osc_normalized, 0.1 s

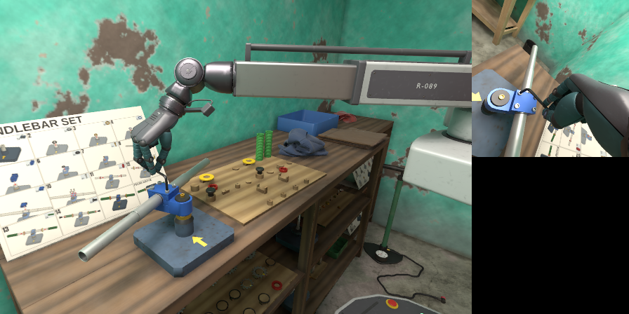R 434 719 174, 13 1 -99, -20 98 -2, 0, tips 15 40 122, 24 55 121, 6 54 122, -8 29 64, -17 31 57. Base. Camera -169 892 433, 78 -52 -36, -55 -83 2

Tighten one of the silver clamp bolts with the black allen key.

[0.000, -0.006, 0.001, -0.001, 0.000, -0.021, 1.00, 0.000, 0.000, 0.000, 0.000, 0.000, 0.000, 0.000, 0.000, 0.000, 0.000, 0.000, 0.000, 0.000, 0.000, 0.000, 0.000, 0.000, 0.000]
